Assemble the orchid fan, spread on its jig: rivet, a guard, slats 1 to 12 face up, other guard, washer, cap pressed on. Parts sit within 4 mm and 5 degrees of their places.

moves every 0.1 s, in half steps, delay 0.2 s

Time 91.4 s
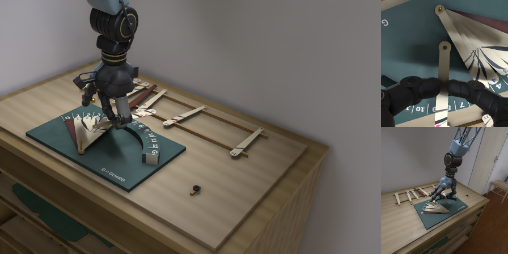C532 R462651496496600506438493578006t500483658i530611668m500513659r470612668e440480445

R468520492499464502500
R488512497499484502500
hold
hold
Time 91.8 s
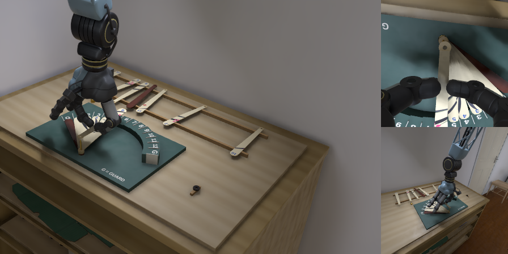C532 R453654493495600504414493551006t500483658i530611668m500513659r470612668e441481444

hold
R500502500
R500506500500502500500
R500510500
R500514500
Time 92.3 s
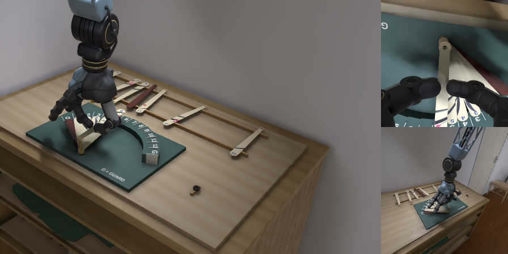C532 R452655493494600504414493550006t500483658i530611668m500513659r470612668e442481444

R500516500
R500516500
R500518500
R500520500
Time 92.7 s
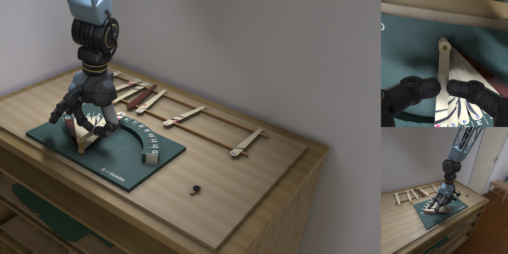C532 R452657493494600504414493551006t500483658i530611668m500513659r470612668e443483446

R500522500
R500520500
R500514500
R500510500
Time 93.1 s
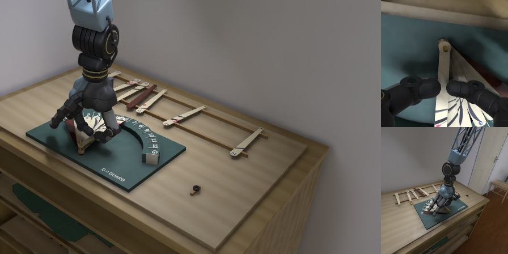C532 R452661493494600504414493551006t500483658i530611668m500513659r470612668e444486449

hold
hold
hold
hold
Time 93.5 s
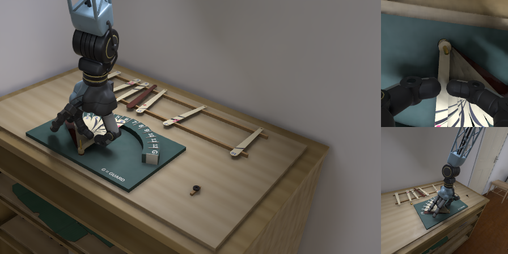C532 R452664493494600504414493551006t500483657i530611668m500513659r470612668e445488450

hold
Rt500501499m500498499r500503498
Rt500499500m500499500r500501500
Rm500501500
